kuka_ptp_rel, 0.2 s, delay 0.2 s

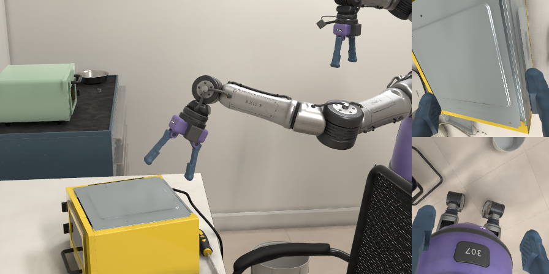R joints 123 7 -87 89 -58 97 -96, 375 31 1118, 0 0 -100, 0 -100 0, 100. L joints 46 86 -30 63 64 -80 -56, 410 826 977, 24 41 -88, -44 -76 -48, 100. Torso joints 164. Camera -615 1931 1538, 61 -73 -31, -77 -63 0

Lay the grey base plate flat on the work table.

R: PTP_REL {A1 0.01, A2 0.03, A3 0.01, A4 0.05, A5 0.00, A6 -0.01, A7 0.02}
L: PTP_REL {A1 -0.14, A2 -2.33, A3 -0.17, A4 -3.59, A5 0.20, A6 0.39, A7 -1.82}
